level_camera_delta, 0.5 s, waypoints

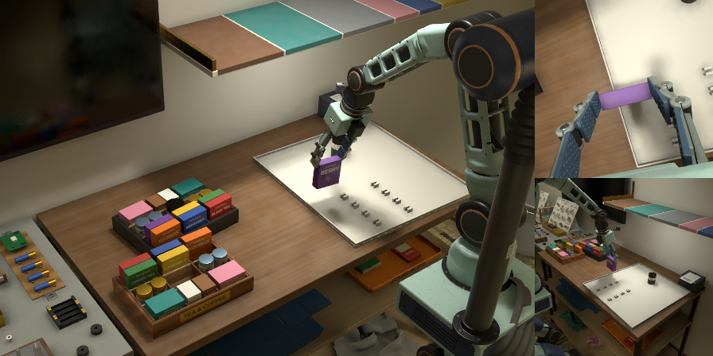R 184 1000 1571, -22 94 28, 86 4 51, 70. Base. Camera 1163, 1 56 83, 100 -3 0

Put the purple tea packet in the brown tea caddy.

R353488368497494503497
